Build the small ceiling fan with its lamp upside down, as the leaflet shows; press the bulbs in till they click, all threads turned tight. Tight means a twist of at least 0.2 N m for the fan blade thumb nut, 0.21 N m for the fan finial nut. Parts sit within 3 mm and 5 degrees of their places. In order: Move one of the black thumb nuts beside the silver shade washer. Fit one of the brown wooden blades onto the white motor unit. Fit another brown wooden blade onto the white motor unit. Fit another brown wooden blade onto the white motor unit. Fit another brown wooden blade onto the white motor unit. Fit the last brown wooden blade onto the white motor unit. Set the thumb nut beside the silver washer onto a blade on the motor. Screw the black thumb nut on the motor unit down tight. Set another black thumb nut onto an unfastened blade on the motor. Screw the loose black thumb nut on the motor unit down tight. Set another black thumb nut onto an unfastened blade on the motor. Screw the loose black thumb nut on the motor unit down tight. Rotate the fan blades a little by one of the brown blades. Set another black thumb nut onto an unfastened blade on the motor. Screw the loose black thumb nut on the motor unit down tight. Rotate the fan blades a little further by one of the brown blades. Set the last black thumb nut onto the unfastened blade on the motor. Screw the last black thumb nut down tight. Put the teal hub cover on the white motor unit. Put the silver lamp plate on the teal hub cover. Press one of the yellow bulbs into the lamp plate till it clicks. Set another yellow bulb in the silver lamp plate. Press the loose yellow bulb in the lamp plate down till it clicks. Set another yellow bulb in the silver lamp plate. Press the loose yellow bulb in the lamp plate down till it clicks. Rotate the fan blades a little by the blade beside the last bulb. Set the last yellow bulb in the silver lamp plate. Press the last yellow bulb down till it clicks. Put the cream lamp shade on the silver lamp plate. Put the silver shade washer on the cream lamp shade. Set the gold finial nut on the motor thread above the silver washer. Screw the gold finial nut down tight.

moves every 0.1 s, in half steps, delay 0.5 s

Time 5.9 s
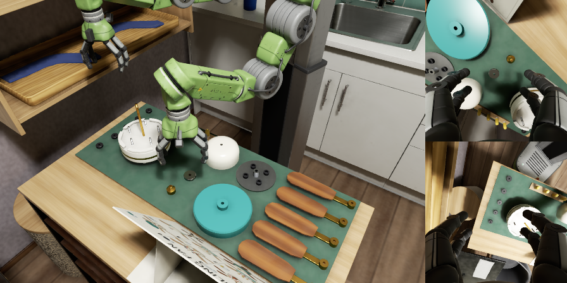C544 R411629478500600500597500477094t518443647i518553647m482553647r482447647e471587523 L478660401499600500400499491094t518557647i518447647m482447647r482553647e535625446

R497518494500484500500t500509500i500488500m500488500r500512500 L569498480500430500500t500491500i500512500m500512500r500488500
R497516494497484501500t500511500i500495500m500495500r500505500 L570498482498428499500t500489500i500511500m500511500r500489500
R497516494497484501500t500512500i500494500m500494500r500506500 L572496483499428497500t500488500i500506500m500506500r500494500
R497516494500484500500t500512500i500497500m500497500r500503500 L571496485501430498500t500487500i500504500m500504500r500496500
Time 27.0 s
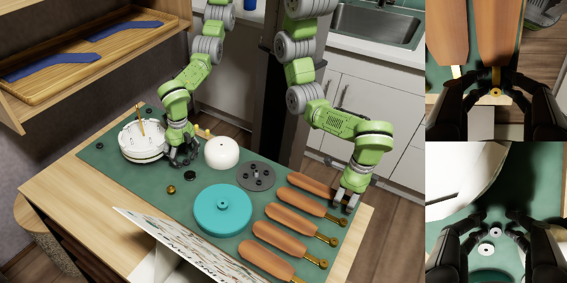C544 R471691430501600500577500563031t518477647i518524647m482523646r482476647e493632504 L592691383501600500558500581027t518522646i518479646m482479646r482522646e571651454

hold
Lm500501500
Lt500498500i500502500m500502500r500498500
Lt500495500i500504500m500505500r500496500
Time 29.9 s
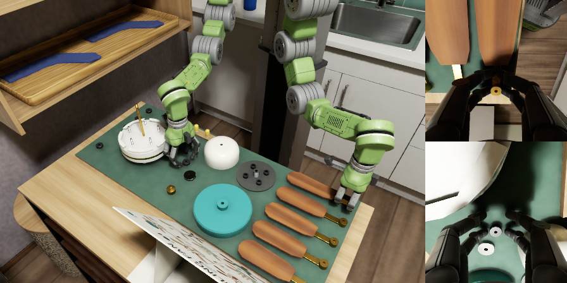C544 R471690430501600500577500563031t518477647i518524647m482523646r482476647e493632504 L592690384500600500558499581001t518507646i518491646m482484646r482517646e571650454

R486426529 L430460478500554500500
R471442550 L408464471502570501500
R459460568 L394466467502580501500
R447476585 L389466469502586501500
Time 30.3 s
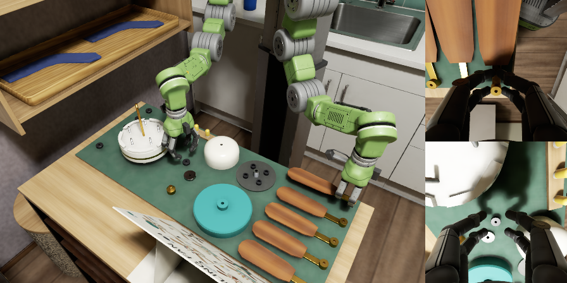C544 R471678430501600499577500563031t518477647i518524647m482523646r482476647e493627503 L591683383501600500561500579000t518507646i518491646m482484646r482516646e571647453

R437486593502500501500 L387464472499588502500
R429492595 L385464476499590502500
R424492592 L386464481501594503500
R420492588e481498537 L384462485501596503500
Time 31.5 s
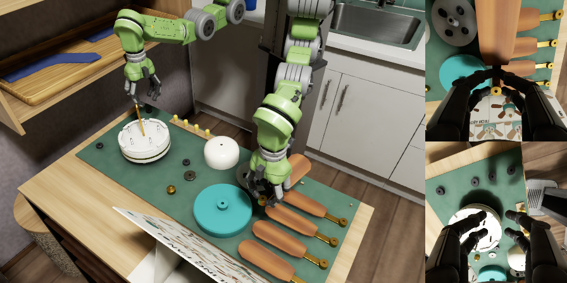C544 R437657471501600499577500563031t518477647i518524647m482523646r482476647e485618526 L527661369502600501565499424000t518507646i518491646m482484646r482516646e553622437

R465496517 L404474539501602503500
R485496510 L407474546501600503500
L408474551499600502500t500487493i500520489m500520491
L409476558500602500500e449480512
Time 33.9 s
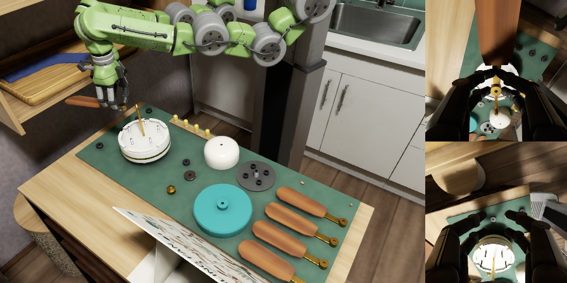C544 R407654488500600500577500563031t518477647i518524647m482523646r482476647e470613527 L421648448500600500528500596000t518507646i518491646m482484646r482516646e497598460

hold
L503498499501500503500
hold
hold
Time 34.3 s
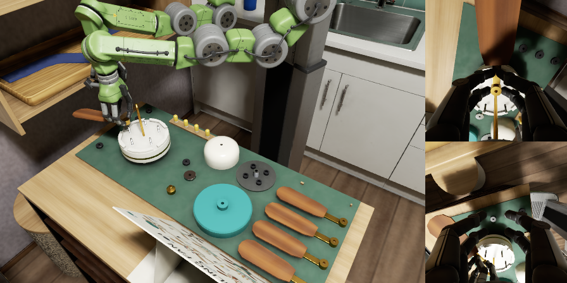C544 R407654488500600500577500563031t518477647i518524647m482523646r482476647e470613527 L421663449500600501530499595000t518507646i518491646m482484646r482516646e498606460

hold
hold
R505498499 L505496499
L506496497
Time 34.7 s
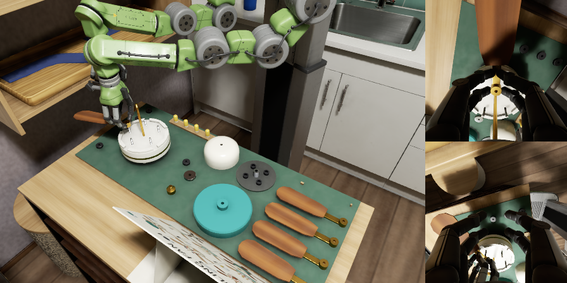C544 R407654488500600500577500563031t518477647i518524647m482523646r482476647e470613527 L421665449499600501530499595000t518507646i518491646m482484646r482516646e498607460

hold
hold
R503498499
hold
L504500500
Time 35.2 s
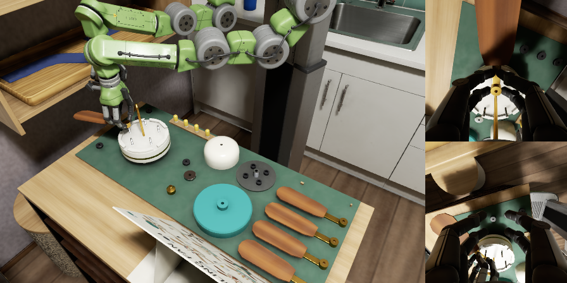C544 R407654488500600500577500563031t518477647i518524647m482523646r482476647e470613527 L421665449499600501530499595000t518507646i518491646m482484646r482516646e498608460

L503504502
L503508502500498500500
L502508501
L503506499
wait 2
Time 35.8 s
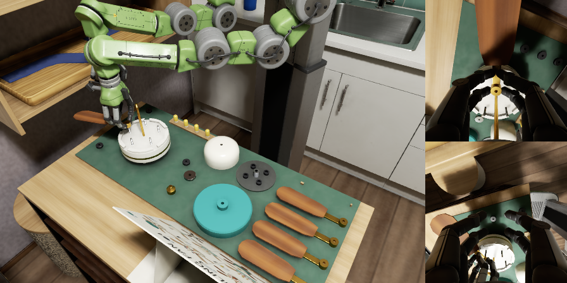C544 R407654487500600500577500563031t518477647i518524647m482523646r482476647e470613527 L421665448499600501530499595000t518507646i518491646m482484646r482516646e499608460

hold
L504504500
L504510500
L503516499
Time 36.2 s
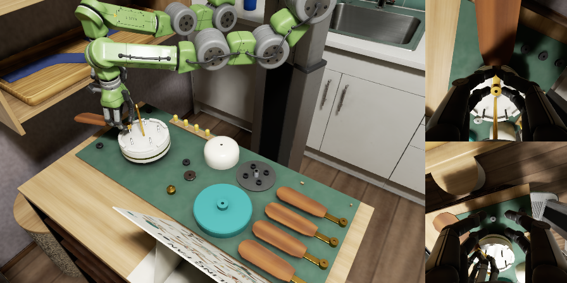C544 R407654487500600500577500563031t518477647i518524647m482523646r482476647e470613527 L421667449499600501529499596000t518507646i518491646m482484646r482516646e498609460

L503518499
L503516499
L503512499t500489495i500516492m500515495r500485495
L503506499t500496499i500506498m500505499r500495499
Lt500501500i500499500m500499500r500501500
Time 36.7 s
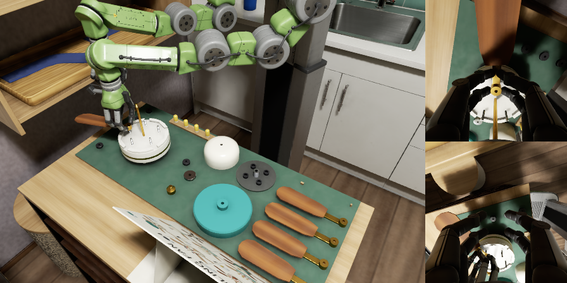C544 R407654487500600500577500563031t518477647i518524647m482523646r482476647e470613527 L421668449499600501529499596000t518507646i518491646m482484646r482516646e499609460

Lt500502500i500498500
Lt500503500i500497500m500498500r500501500
Lt500503500i500496500m500498500r500501500
Lt500508500i500492500m500494499r500505499
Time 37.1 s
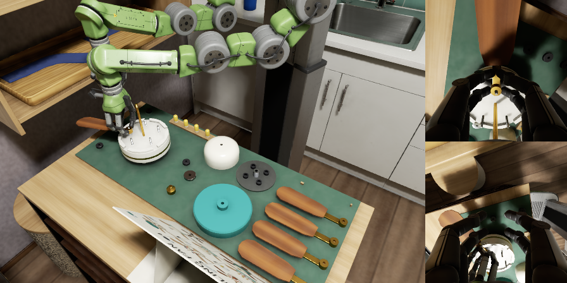C544 R407654487500600500577500563031t518477647i518524647m482523646r482476647e470613527 L421672449499600501529499596000t518507646i518491646m482484646r482517646e498611460

Lt500511500i500490500m500493499r500509499
Lm500495500r500507500
Lt500506501m500499501r500502501
Lm500502501r500498501
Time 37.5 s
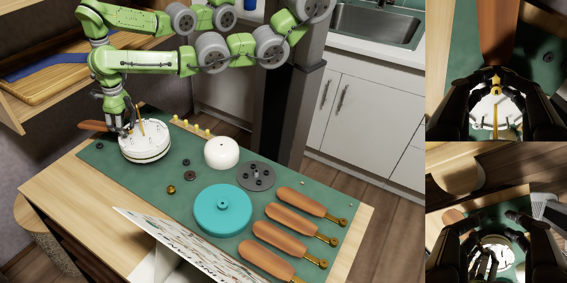C544 R407654487500600500577500563031t518477647i518524647m482523646r482476647e470613527 L421672448499600501529499596003t518509646i518489646m482482647r482519647e499611460

Lr500496500
hold
hold
L504490500
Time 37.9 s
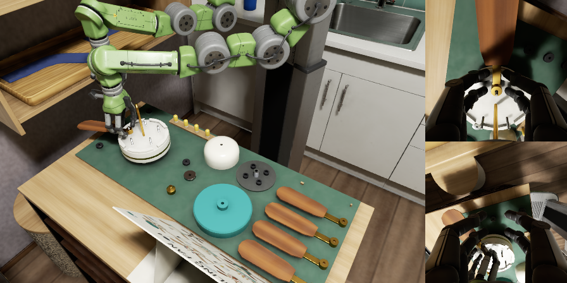C544 R407654487500600500577500563031t518477647i518524647m482523646r482476647e470613527 L421672448499600501529499596023t518520646i518480646m482476646r482526646e499611460

L504478500r500499500
L504458500
L502440501
L503422499
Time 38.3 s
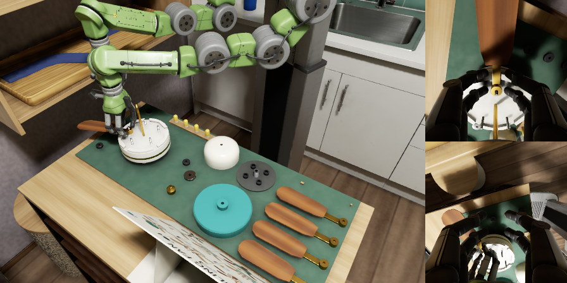C544 R407654487500600500577500563031t518477647i518524647m482523646r482476647e470613527 L421672448499600501529499596027t518522647i518478646m482478647r482523647e499611460

L505412499498498499500
L511418485498490499500
L517434470500478500500
L525458448500458500500
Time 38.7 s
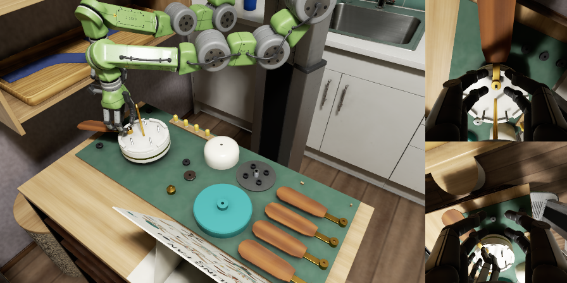C544 R407654487500600500577500563031t518477647i518524647m482523646r482476647e470613527 L421666448499600501529499596027t518522647i518478646m482478647r482522647e499610460

L536480426501442498500
L544500407501428498500
L549514399500418500500
L552520396500414500500
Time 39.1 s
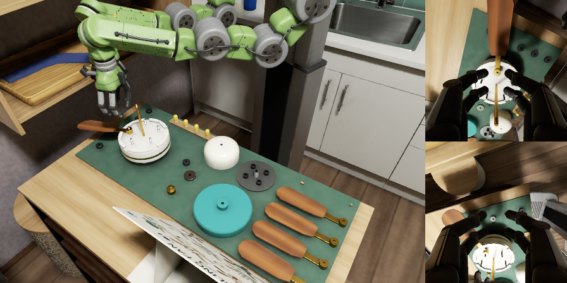C544 R407654488500600500577500563031t518477647i518524647m482523646r482476647e470613527 L422649446499600500524500597027t518522647i518478646m482478647r482522647e498600460

L557518397500412500500
L560520403500410500500
L564520405498408499500
L567520407498406499500
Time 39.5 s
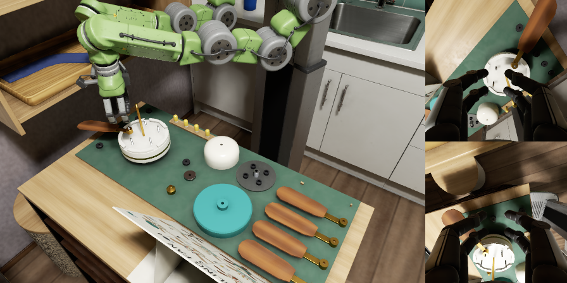C544 R407654487500600500577500563031t518477647i518524647m482523646r482476647e470613527 L429646430499600500478500598027t518522647i518478646m482478647r482522647e502600453

L570522411500404500500
L574522415500402500500
L577522422501404498500
L580520428499404497500
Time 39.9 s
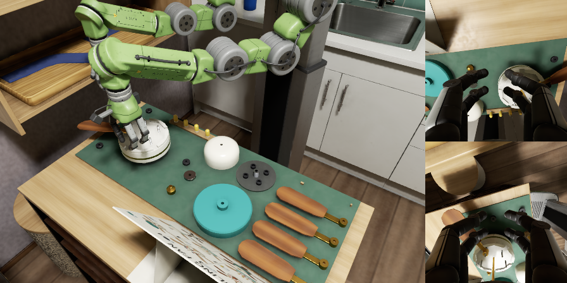C544 R407654487500600500577500563031t518477647i518524647m482523646r482476647e470613527 L441651408499600500422499563028t518522647i518478646m482478647r482522647e508607443

L582520434498402499500
L583520439498402499500
L587522444500402500500e541520477
L589522449500404500500e544516484
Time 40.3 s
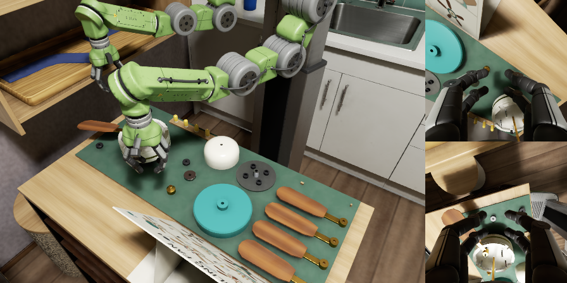C544 R407654487500600500577500563031t518477647i518524647m482523646r482476647e470613527 L456655388499600499400499495028t518522647i518478646m482478647r482522647e515614435

L592520456500404500500e545518486
L595522462500402500500e544522491
L597520468500402500500e547520495
L601520473501402498500e547520499
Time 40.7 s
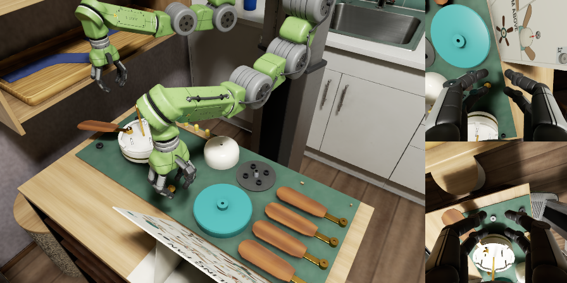C544 R407654487500600500577500563031t518477647i518524647m482523646r482476647e470613527 L474660374500600499429500430028t518522647i518478646m482478647r482522647e524621428

L602520478501402498500e546520501
L606522484498404499500e547522506
L610522489498404499500e549520512
L611522495500402500500e548522513
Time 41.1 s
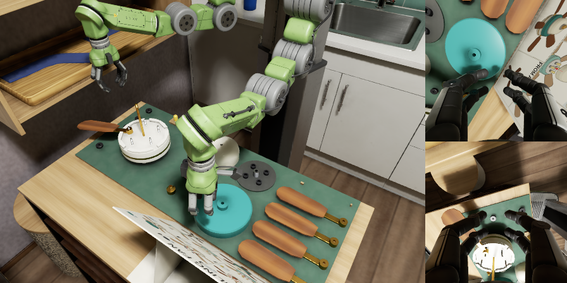C544 R407654487500600500577500563031t518477647i518524647m482523646r482476647e470613527 L494665364500600500494500400028t518522647i518478646m482478647r482522647e534625426

L612520502500402500500e546520517
L613520507501404498500e546522520
L614520510501406498500e544520520
L614520514500410500500e542518524
